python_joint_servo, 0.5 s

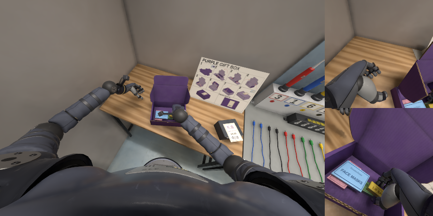R joints 14 14 -48 99 -7 -73 51, 476 -46 45, 0 0 -100, 100 2 0, 34, tips 15 22 125, 21 70 126, 4 71 125, -12 71 121, -27 72 110. L joints 29 45 -43 89 65 -43 48, 573 188 133, -6 -67 -74, -97 -12 20, 54, tips 14 -12 125, 21 -81 125, 4 -82 125, -13 -81 122, -27 -84 109. Torso joints 827. Base. Head 5 59. Camera 118 6 723, 52 4 -86, 9 -100 0
right.servo_j([0.253, 0.253, -0.840, 1.725, -0.130, -1.269, 0.884])
right.gripper.move(0.034)
right.move_thumb(0.015, 0.022, 0.125)
right.move_index(0.021, 0.070, 0.126)
right.move_middle(0.004, 0.071, 0.125)
right.move_ring(-0.012, 0.071, 0.121)
right.move_little(-0.027, 0.072, 0.110)
left.servo_j([0.513, 0.787, -0.755, 1.559, 1.128, -0.743, 0.830])
left.gripper.move(0.054)
left.move_thumb(0.014, -0.012, 0.125)
left.move_index(0.021, -0.081, 0.125)
left.move_middle(0.004, -0.082, 0.125)
left.move_ring(-0.013, -0.081, 0.122)
left.move_little(-0.027, -0.084, 0.109)
torso.move(0.827)
base.move(0.000, 0.000, 0.000)
head.move(0.087, 1.027)

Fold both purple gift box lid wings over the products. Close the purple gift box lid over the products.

right.servo_j([0.265, 0.259, -0.821, 1.826, -0.105, -1.371, 0.852])
right.gripper.move(0.033)
right.move_thumb(0.016, 0.022, 0.125)
right.move_ring(-0.012, 0.072, 0.121)
right.move_little(-0.027, 0.074, 0.110)
left.servo_j([0.513, 0.787, -0.754, 1.560, 1.127, -0.743, 0.831])
left.move_thumb(0.015, -0.012, 0.125)
left.move_ring(-0.013, -0.082, 0.122)
